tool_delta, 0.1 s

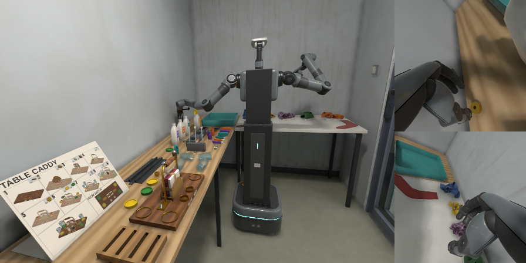R 942 105 1941, 0 100 0, -48 0 88, 46, tips 17 15 124, 26 78 125, 6 78 125, -15 78 121. L -201 451 2028, -16 99 -4, 3 -4 -100, 42, tips 17 -18 123, 26 -76 125, 6 -76 124, -13 -40 67. Base. Camera 545, -2 27 96, 100 6 0

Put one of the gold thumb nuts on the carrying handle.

R500500500500500500501t500500500i500500500m500500500r500500500 L495504518499499499500t500500500i500500500m500500500r500500500
